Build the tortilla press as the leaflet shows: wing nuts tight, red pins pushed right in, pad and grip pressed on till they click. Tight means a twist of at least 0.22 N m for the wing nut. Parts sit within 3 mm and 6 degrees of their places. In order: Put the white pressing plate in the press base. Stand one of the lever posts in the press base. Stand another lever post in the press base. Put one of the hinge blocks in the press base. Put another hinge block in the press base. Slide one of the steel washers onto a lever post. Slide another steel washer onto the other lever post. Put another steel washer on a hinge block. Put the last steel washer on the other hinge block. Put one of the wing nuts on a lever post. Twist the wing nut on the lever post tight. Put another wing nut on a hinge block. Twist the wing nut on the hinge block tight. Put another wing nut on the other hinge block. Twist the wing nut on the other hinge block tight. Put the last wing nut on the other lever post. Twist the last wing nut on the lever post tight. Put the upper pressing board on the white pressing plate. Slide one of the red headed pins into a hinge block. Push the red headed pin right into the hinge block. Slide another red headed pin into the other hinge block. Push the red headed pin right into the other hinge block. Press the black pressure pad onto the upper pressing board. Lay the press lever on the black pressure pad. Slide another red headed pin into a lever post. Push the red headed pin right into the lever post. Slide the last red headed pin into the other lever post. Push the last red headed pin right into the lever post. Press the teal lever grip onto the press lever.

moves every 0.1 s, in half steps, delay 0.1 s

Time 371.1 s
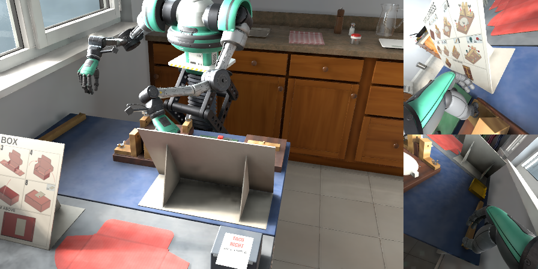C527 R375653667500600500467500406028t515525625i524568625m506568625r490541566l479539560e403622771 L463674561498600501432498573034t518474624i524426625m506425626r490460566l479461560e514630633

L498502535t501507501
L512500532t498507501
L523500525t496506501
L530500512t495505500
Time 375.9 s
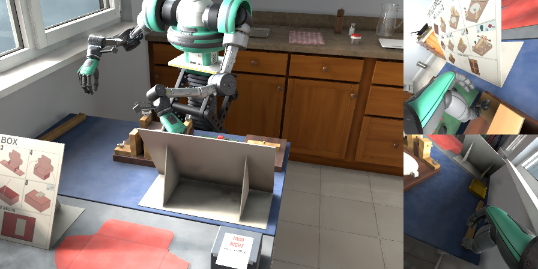C527 R375653668501600500467500406028t515525625i524568625m506568625r490541566l479539560e403622771 L471675565498600501432498573046t514487625i524426625m506425626r490460566l479461560e521636636

L496500469t499493499
L484498473t501492500
L475498481t503492500
L468498489t506493500
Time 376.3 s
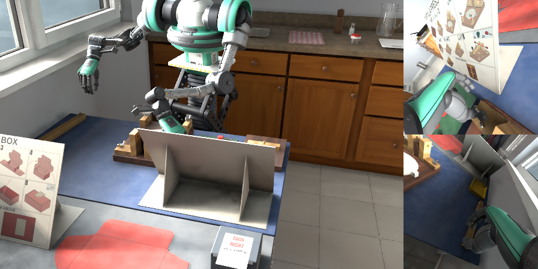C527 R375653668500600500467500406028t515525625i524568625m506568625r490541566l479539560e403622771 L469675560498600501432498573040t508480624i524426625m506425626r490460566l479461560e518632633

L466498501t508496500
L468500514t509500501
L473500524t509503501e492500506
L482502534t509508502
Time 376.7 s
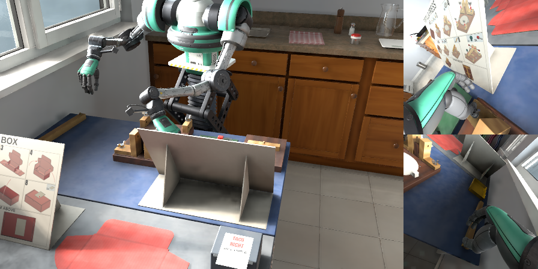C527 R375653667500600500467500406028t515525625i524568625m506568625r490541566l479539560e403622771 L464675561498600501432498573031t515471623i524426625m506425626r490460566l479461560e514630633

L496502535t505510501
L510502533t501510501
L523500525t497508500
L529500514t495505500
